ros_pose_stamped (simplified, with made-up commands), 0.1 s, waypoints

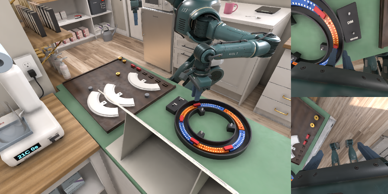R 415 -28 233, 0 0 -100, 0 -100 0, 110. L 159 571 62, 1 0 -100, 17 -99 0, 20. Base. Camera 380 1133 559, 1 -76 -65, -100 4 -5
right_pose: {position: {x: 0.4153, y: -0.0283, z: 0.2334}, orientation: {x: -1.000, y: 0.000, z: 0.000, w: 0.000}}
right_gripper: {position: 0.1100}
left_pose: {position: {x: 0.1587, y: 0.5706, z: 0.0616}, orientation: {x: -0.996, y: -0.086, z: -0.006, w: 0.001}}
left_gripper: {position: 0.0197}
base: {forward: 0.0000, left: 0.0000, turn_left: 0.000}

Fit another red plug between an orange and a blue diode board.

right_pose: {position: {x: 0.4155, y: -0.0283, z: 0.2333}, orientation: {x: -1.000, y: 0.000, z: 0.000, w: 0.001}}
left_pose: {position: {x: 0.2234, y: 0.4859, z: 0.0708}, orientation: {x: -0.999, y: 0.046, z: -0.006, w: -0.005}}
left_gripper: {position: 0.0203}
base: {forward: 0.0005, left: -0.0002, turn_left: 0.000}
